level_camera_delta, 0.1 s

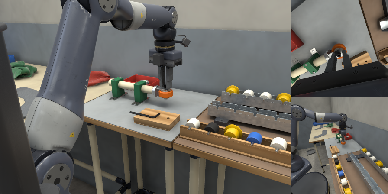R 57 298 864, 0 100 -2, 70 -1 -72, 20. Base. Camera 384, -2 37 93, 100 5 0

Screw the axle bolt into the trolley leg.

R500500500501497500480
